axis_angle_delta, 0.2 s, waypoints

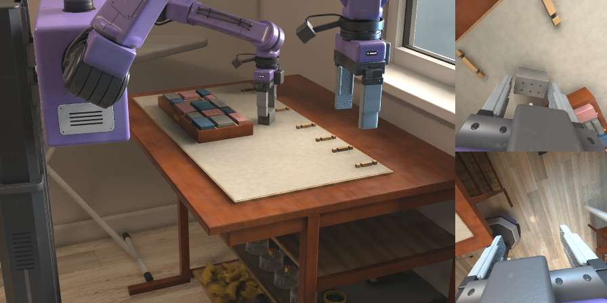R 476 -489 318, 0 0 -100, 0 -100 0, 94. L 555 333 51, 0 0 -100, -56 -83 0, 63. Base. Camera 46 -1490 679, 20 91 -37, 98 -21 -1

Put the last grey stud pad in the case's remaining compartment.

right position: 0.0 0.0 0.0
left position: 0.0 0.0 0.0; rotation: -0.29 -0.49 0.82 0.5; gripper: 4.4
base: 0.0 0.0 0.0
